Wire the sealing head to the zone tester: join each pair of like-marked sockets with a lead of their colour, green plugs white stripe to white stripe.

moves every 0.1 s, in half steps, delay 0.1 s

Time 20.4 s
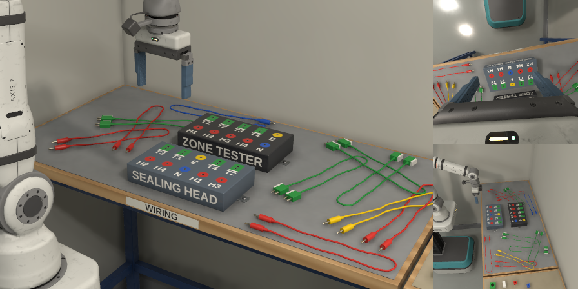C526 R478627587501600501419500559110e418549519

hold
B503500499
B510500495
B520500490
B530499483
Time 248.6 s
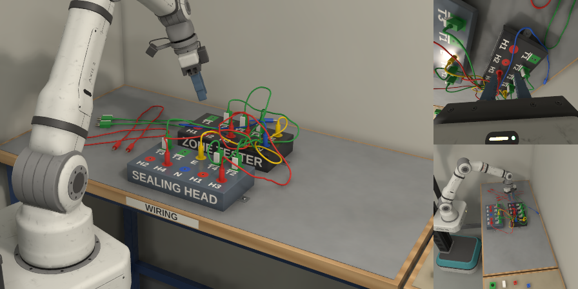C526 R497660664529596498499502600033e449566585

R440530534498498540500
R440530534498496540500
R440530534498498540500
R438528535498498540500
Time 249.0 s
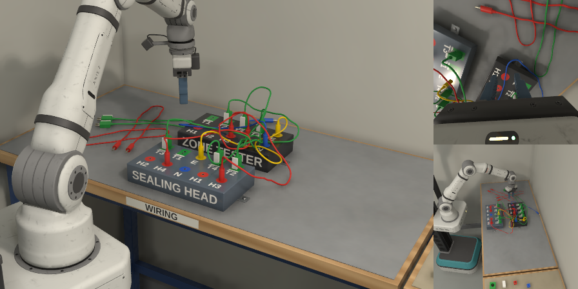C526 R484666671501600497496503600033e451572592

R437528533499498538500
R439528532499498538500
R439528532498498540500
R440528534498498540500
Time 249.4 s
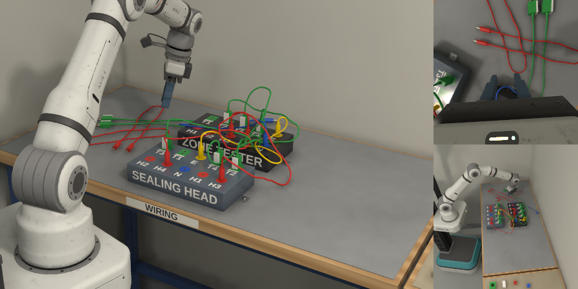C526 R471672679473596496494503600033e455580600

R440526534498498540500
R440524534498498540500
R440524534498498540500
R440524534498498540500
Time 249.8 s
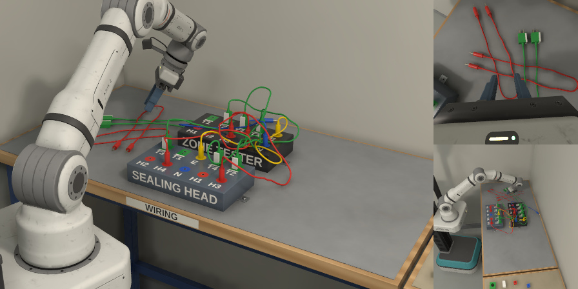C526 R458677686447585493491503600033e458592609

R440522534499498538500
R442522532499498538500
R442522530498498540500
R446522524498498537500
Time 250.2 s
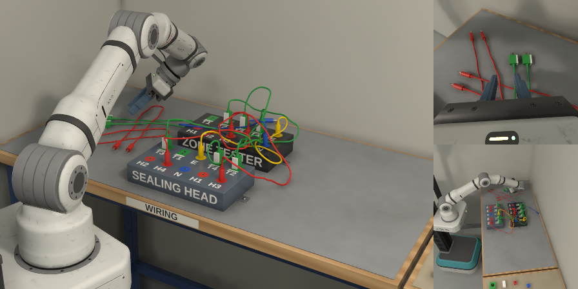C526 R446682693426567491489501599033e459606617

R459520516500498523500
R473516508499500508500
R487508503
hold
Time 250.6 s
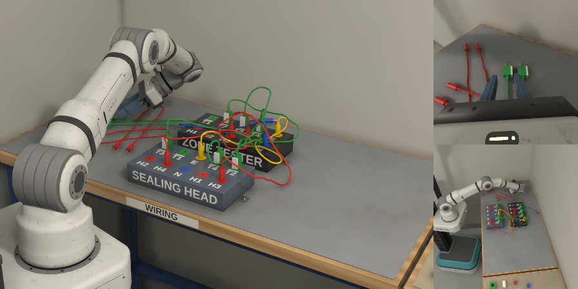C526 R438686696418556490488500599033e459616622

R500500500
hold
R496500498
R478510497502506499500
R459518496502510499500
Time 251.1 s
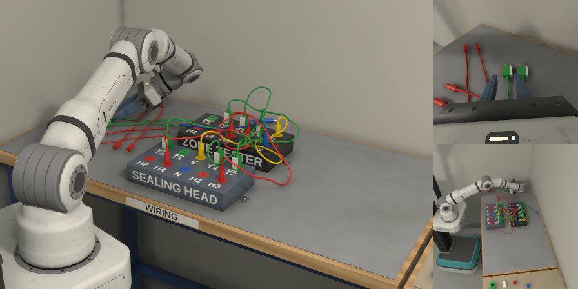C526 R438686696418556490488500599033e459616622

R455524494
R464528495500502500500
R476526498
R487520500
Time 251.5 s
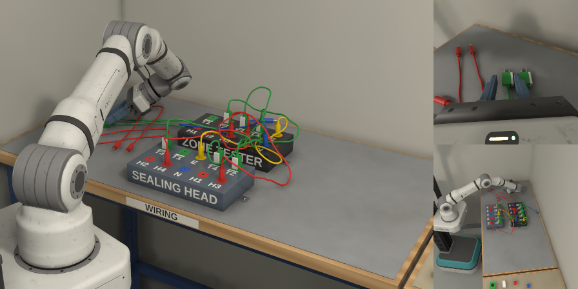C526 R430691696417556494492500600033e455613622

R494514499
R499510498
R500506500
hold
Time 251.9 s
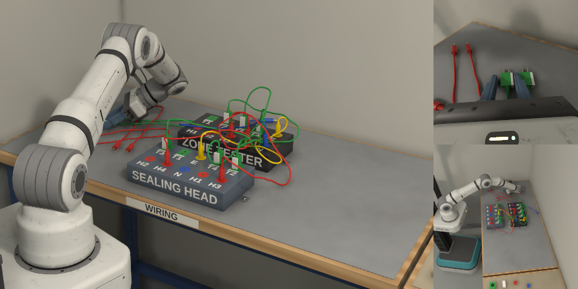C526 R428694696417556494492499600033e454614623

hold
R500506500499500498467
hold
hold
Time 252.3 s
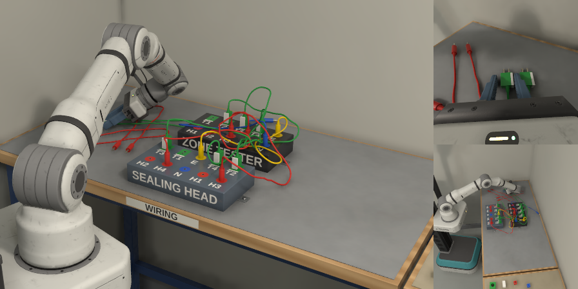C526 R428694696417556494493499600031e454614623

hold
hold
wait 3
R500492497
R505474496
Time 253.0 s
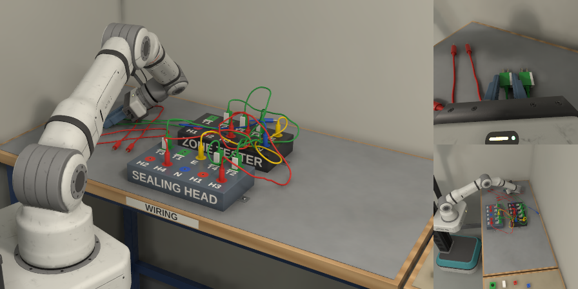C526 R428694696417556494493499600024e454614623

R521452494505494496500
R543442490508486491500
R566444487515478486500
R579452485518474481500
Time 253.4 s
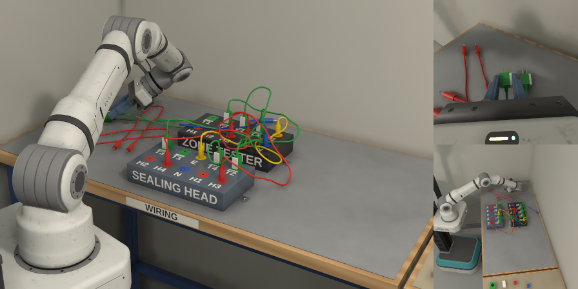C526 R434685694421560491486496599024e455610621

R586458484520476480500
R580464486520478480500
R563474490516484485500
R540484492515486491500
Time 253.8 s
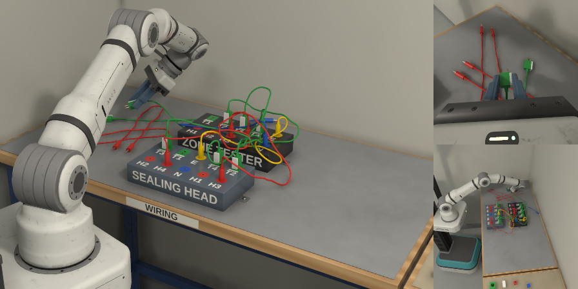C526 R451676691432572488468486594024e459605617

R518490497530468500500
R506496498549446508500
R500500500559434510500
R500502500561432511500
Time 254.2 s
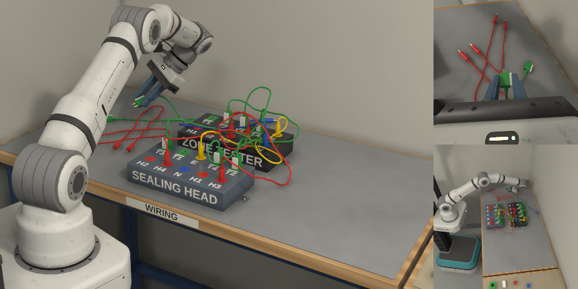C526 R455675690434575489445463574024e461602615

R498500501561430511500
R498500501560430512500
R500500500560430512500
R499500498561432511500
